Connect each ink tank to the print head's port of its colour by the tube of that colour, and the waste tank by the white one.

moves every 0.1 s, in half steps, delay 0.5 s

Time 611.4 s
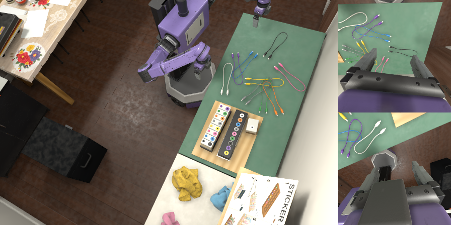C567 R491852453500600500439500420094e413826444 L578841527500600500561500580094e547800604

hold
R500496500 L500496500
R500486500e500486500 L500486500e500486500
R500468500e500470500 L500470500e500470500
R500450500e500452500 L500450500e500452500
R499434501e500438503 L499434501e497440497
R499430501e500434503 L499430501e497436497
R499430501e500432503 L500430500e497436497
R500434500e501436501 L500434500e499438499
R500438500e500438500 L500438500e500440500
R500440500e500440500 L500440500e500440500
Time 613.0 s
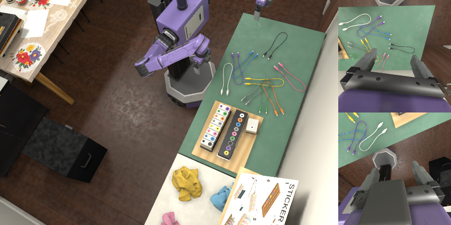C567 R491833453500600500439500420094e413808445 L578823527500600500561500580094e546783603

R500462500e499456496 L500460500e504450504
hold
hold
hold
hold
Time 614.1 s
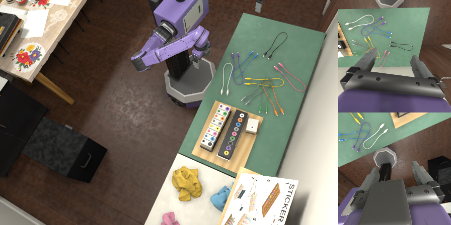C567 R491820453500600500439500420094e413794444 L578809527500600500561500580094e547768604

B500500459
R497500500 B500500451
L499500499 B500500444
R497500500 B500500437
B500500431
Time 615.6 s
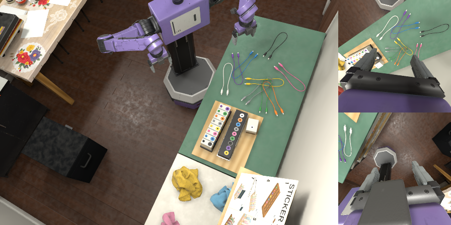C567 R428820450500600500407500463094e356794483 L541809468500600500593500537094e553768550

B500500416
B500500419
B500500425
L501500501 B500500429
B500500436
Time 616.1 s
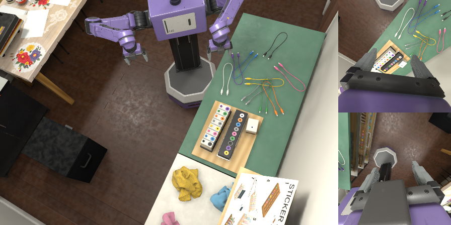C567 R391820466500600500400500496094e336794518 L503809445500600500600500504094e544768521

B500500442
B500500451
R503498497 L503500500 B500500458
B500500467
B500500475
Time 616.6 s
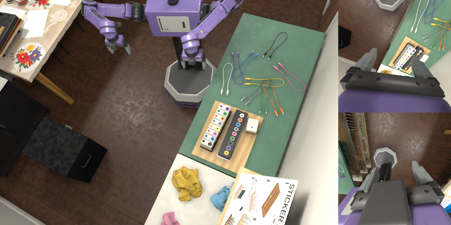C567 R369820485500600500402500521094e328794550 L472809437500600500598500479094e530768500

L503500500 B500500484
R504500499 L506500500 B500500492
B504500498
B512500500
B523500500
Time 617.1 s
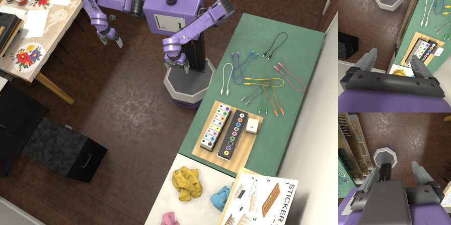C567 R360820495500600500405500533094e327794567 L457809436500600500595500467094e520768490

B534500500
B544500500
B552500500
B559500500
R499500499 B565500500
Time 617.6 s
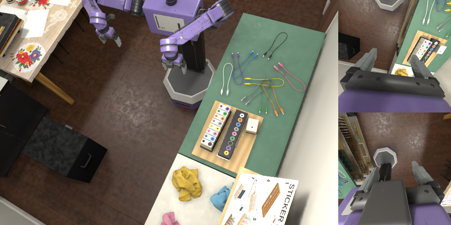C567 R359819494500600499406500534094e326794565 L455809433500600499594500466094e518768485

B570500499
B573500499
B575500499
B575500499
B574500499
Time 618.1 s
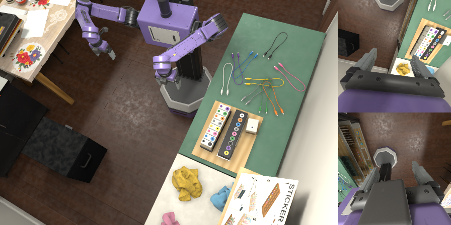C567 R349820469500600500406500534094e317794540 L446809408500600500594500466094e509768461

B572500499
B568500500
B562500500
B555500500
L501498504 B547500499
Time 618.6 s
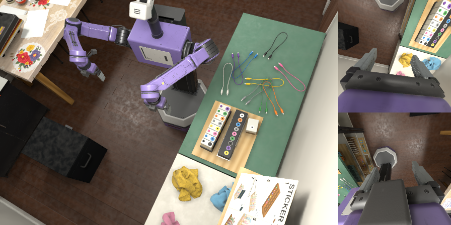C567 R335820430500600500406500534094e304794506 L431810369500600500594500466094e497768426

B539500499
B529500500
B519500500
hold
B501500504
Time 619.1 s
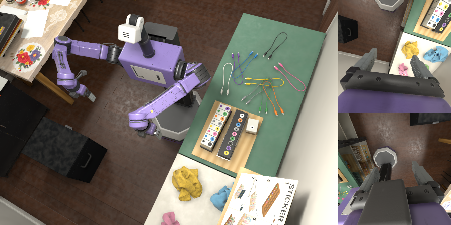C567 R326820405500600500406500534094e294794478 L422810344500600500594500466094e486768398

B499500513
B500500524
R502500496 B500500534
B500500543
L503502497 B500500552
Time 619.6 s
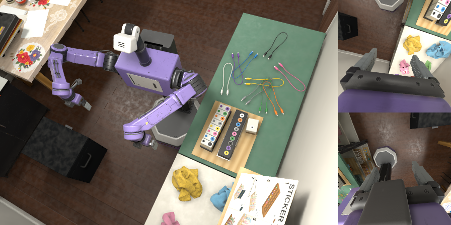C567 R323820397500600500406500534094e291794470 L420810337500600500594500466094e483768390

R504498502 L506498503 B500500560
B500500567
B500500573
R501500499 B500500578
B500500583
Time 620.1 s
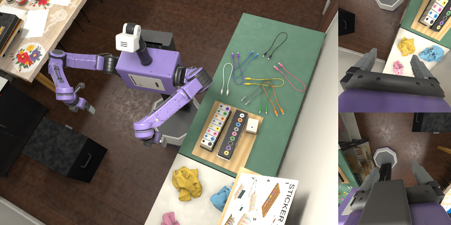C567 R332820386500600500403500523094e292794455 L435810337500600500597500477094e492768398

R501500499 B500500586
B500500589
B500500589
R501500501 L501500501 B500500590
B500500588
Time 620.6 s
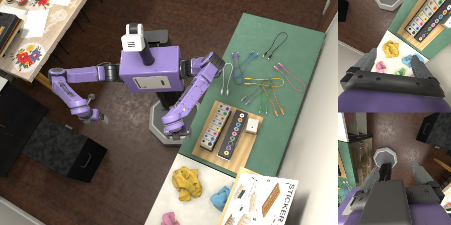C567 R358820365500600500400500494094e299793423 L471809347500600500600500506094e507768419

B500500586
B500500582
B500500578
B500500572
B500500565
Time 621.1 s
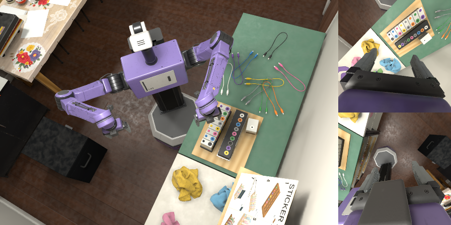C567 R388820352500600500406500467094e318793388 L501809366500600500594500533094e517768448

R497500500 B500500558
B500500550
B500500541
L499500499 B500500531
R497500500 L497500497 B500500521
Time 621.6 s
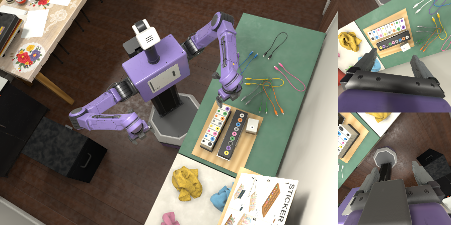C567 R419820348500600500417500444094e341793364 L524809391500600500583500556094e518768474

B500500511
R496500498 L496500496
hold
hold
hold
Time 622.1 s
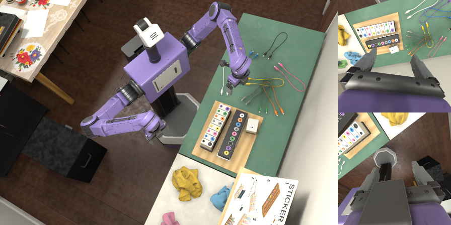C567 R434820349500600500426500433094e355793355 L534809406500600500574500567094e516768487

hold
L503504503500502500460
L509524516499508499460
L517548530497518497460
L528572545493538495464
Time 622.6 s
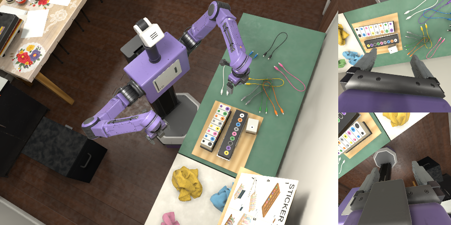C567 R434820349500600500426500433094e356794355 L533809406500600500574500567094e516768487

L535586552489556494500
L537592555485568492500e575572597
L535594555482574492500e578588599
L532594555480576494500
L532594555482578495500
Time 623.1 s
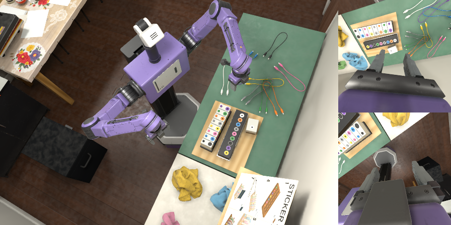C567 R434820349500600500426500433094e356794355 L536816410501600498581500559025e519769492

L532594555480578496500
L532596555482578498500
L530594556482578501500
L529596558481578503500
L529594558483578505500
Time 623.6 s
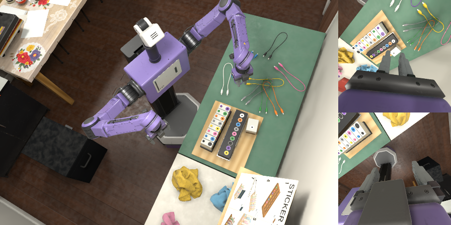C567 R434820349500600500426500433094e356794355 L542832419502599487598501521025e533785510

L527594559481578506500
L527594559483578508500
L526594561484578509500
L526594561485578511500
L526594563487578512500
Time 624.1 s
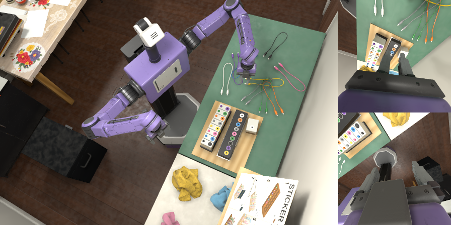C567 R434820349500600500426500433094e356794355 L548850430492597476596501471025e539807525

L526594563488578514500
L527594565489578515500
L526594566491578517500
L527594568491578517500
L528594569492578518500
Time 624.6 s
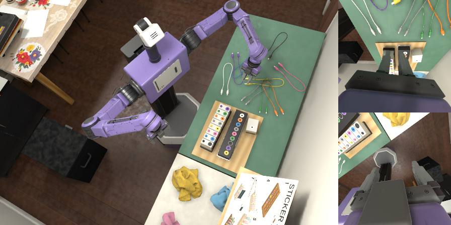C567 R434820349500600500426500433094e356794355 L553867441473593475570501429025e538821533

L528594569495578518500
L530592568496572517500e529494440
L530588565499562514500
L525572553498544510500
L520556542500528506500
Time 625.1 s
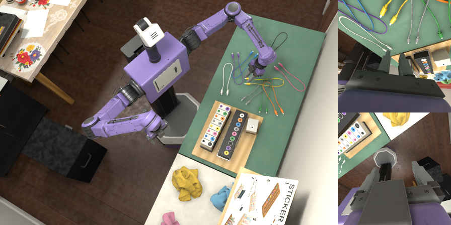C567 R434820349500600500426500433094e356794355 L558885453454588488527500404025e539822530

L512536527
L508524517
hold
hold
hold
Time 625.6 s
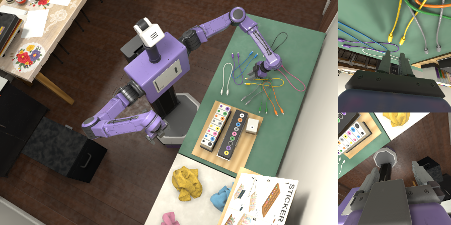C567 R435820349500600500426500433094e356794355 L563901465444583506489500401025e544822521

hold
hold
hold
hold
L500518503
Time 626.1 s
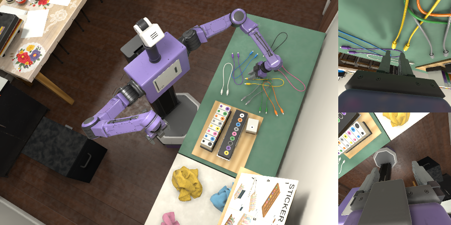C567 R434820349500600500426500433094e356794355 L564903466444583507487500401025e544822520

L500534506
L500546508
L501548507
L500540506
L500528503
L499516501
L500508500
hold
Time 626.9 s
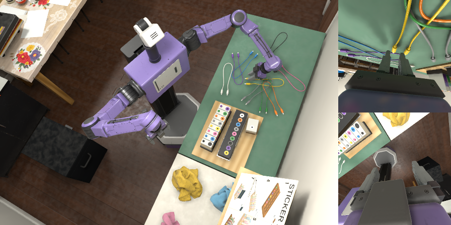C567 R434820349500600500426500433094e356794355 L564908467444583507487500401025e545823518

hold
hold
L500500500500500500475
hold
hold
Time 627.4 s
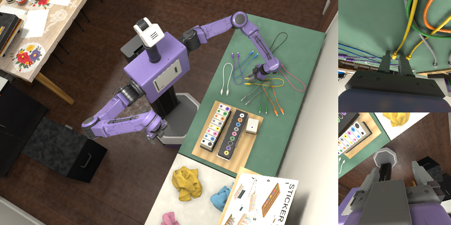C567 R434820349500600500426500433094e356794355 L564912468444583507487500401025e545824517

hold
hold
hold
R499500496
R498500491500502500500
R494500481500506500500
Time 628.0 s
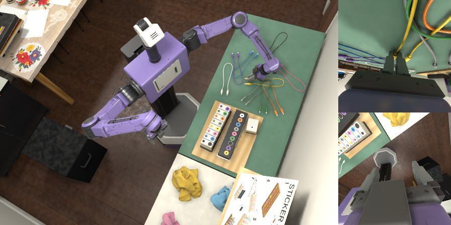C567 R434820349500600500426500433094e356794355 L564912468444583507487500401011e545824517

R491500473500508500500
R487500463500512500500
R485500454500514500500
R482500445500516500500
R477500440500518500500
R472500434500518500500
R469500431500520500500
